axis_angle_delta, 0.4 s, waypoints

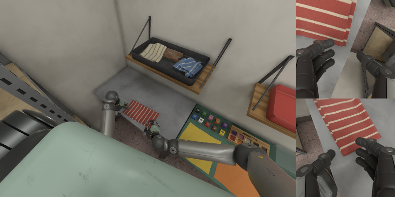R 390 132 70, 52 44 -73, 80 -54 26, 40, tips 0 -30 145, 23 28 147, 0 28 147, -23 28 147. L 430 392 65, 14 3 -99, -99 3 -14, 43, tips 0 31 145, 23 -30 146, 0 -30 147, -23 -30 146. Base. Head 23 54. Camera 120 30 828, 53 22 -81, 39 -92 0

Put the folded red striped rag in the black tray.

right position: -0.8 -3.8 2.5; rotation: 0.74 -0.45 0.50 9.3; gripper: 4.1; thumb: 0.0 0.0 -0.1; index: 0.0 0.0 -0.1; middle: 0.0 0.0 0.0; ring: 0.0 0.1 0.0
left position: 2.4 -4.4 1.9; rotation: -0.10 0.04 0.99 28.3; gripper: 5.9; thumb: 0.0 0.8 0.0; index: 0.0 -0.7 0.0; middle: 0.0 -0.8 0.0; ring: 0.0 -0.7 0.0
base: 0.0 0.0 0.0
head: -0.1 -0.1
